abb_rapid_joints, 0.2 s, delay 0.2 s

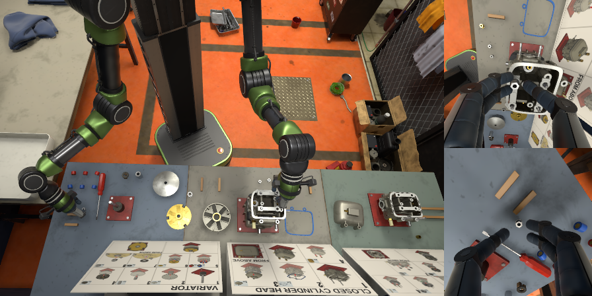R joints 67 11 82 40 -90 95, 324 -618 50, 0 0 -100, -94 -33 0, 25, tips 0 -22 145, 12 20 147, -12 20 147. L joints -15 31 87 8 -79 168, 668 42 253, 0 0 -100, 88 -48 -1, 14, tips 0 16 145, 12 -15 146, -12 -15 146. Torso joints 712. Base. Camera 740 -253 1080, -34 23 -91, 48 88 4
T_ROB_R: MoveAbsJ [67.4,11.3,81.9,40.1,-90.2,94.6], vmax, fine, tool0;
T_ROB_R: g_MoveTo 25.2;
T_ROB_R: Set_thumb [0.0,-21.8,145.5];
T_ROB_R: Set_index [11.5,20.5,146.6];
T_ROB_R: Set_middle [-11.5,20.4,146.7];
T_ROB_L: MoveAbsJ [-15.4,30.6,87.4,8.4,-79.0,168.3], vmax, fine, tool0;
T_ROB_L: g_MoveTo 14.4;
T_ROB_L: Set_thumb [0.0,16.3,145.4];
T_ROB_L: Set_index [11.5,-15.1,146.3];
T_ROB_L: Set_middle [-11.5,-15.3,146.5];
Set_torso [711.7];
Set_base [0.0,0.0,0.0];

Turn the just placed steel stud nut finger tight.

T_ROB_R: g_MoveTo 26.2;
T_ROB_R: Set_thumb [0.0,-22.0,146.1];
T_ROB_R: Set_index [11.5,20.8,146.7];
T_ROB_R: Set_middle [-11.5,20.8,146.8];
T_ROB_L: MoveAbsJ [-14.9,30.4,87.6,12.2,-79.7,162.6], vmax, fine, tool0;
T_ROB_L: g_MoveTo 4.9;
T_ROB_L: Set_thumb [0.0,11.8,145.4];
T_ROB_L: Set_index [11.5,-11.1,146.3];
T_ROB_L: Set_middle [-11.5,-10.8,146.5];
Set_base [0.0,-0.1,0.0];
